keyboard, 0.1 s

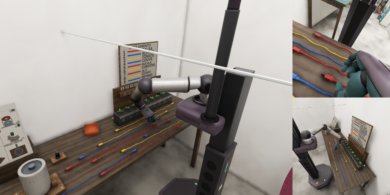R 68 779 1212, 22 95 21, 70 0 -72, 15, tips 17 25 106, 17 65 108, 6 44 74, -10 40 66, -21 39 59. Base. Camera 834, 1 43 90, 100 -3 0

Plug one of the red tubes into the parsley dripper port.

> d1 f2 x4 thumb 0 1 0 index 0 -1 0
